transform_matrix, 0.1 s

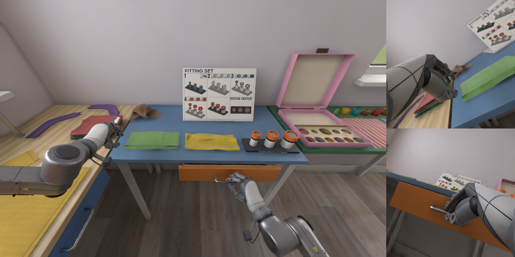R 481 -161 689, 69 42 -58, 64 0 77, 3, tips 17 41 134, 27 59 136, 8 60 135, -11 47 60. L 577 313 856, 57 0 -82, -82 0 -57, 26, tips 15 -30 134, 25 -71 135, 7 -72 135, -11 -44 72. Base. Head 0 38. Camera 141 1 1255, 79 0 -62, 0 -100 0
right matrix: -0.325 0.642 0.694 0.481 0.906 0.000 0.424 -0.161 0.272 0.767 -0.581 0.689; gripper: 0.003; thumb: 0.017 0.041 0.134; index: 0.027 0.059 0.136; middle: 0.008 0.060 0.135; ring: -0.011 0.047 0.060
left matrix: -0.004 -0.820 0.572 0.577 -1.000 0.003 -0.004 0.313 0.002 -0.572 -0.820 0.856; gripper: 0.026; thumb: 0.015 -0.030 0.134; index: 0.025 -0.071 0.135; middle: 0.007 -0.072 0.135; ring: -0.011 -0.044 0.072
base: 0.000 0.000 0.000
head: 0.001 0.663

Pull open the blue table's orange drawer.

right matrix: -0.326 0.642 0.694 0.453 0.906 0.002 0.423 -0.159 0.270 0.767 -0.583 0.690; gripper: 0.000; thumb: 0.023 0.074 0.117; index: 0.022 0.042 0.128; middle: 0.006 0.044 0.126
left matrix: -0.004 -0.820 0.573 0.577 -1.000 0.002 -0.004 0.313 0.002 -0.573 -0.820 0.856; gripper: 0.025; ring: -0.011 -0.044 0.071
